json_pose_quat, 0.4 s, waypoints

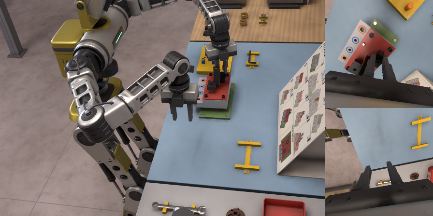R 395 -280 1079, 0 0 -100, 100 1 0, 40. L 475 76 1002, 0 1 -100, 90 43 0, 18. Base. Camera 670 -1291 2017, -24 72 -65, 97 22 -12
{"right": {"position": [0.395, -0.280, 1.079], "rotation": [0.000, -0.705, -0.709, -0.001], "gripper": 0.040}, "left": {"position": [0.475, 0.076, 1.002], "rotation": [0.002, -0.536, -0.844, -0.002], "gripper": 0.018}, "base": [0.000, 0.000, 0.000]}

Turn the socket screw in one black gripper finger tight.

{"right": {"position": [0.394, -0.280, 1.079]}, "left": {"position": [0.480, 0.076, 1.002], "rotation": [0.001, -0.863, -0.505, -0.003], "gripper": 0.000}}
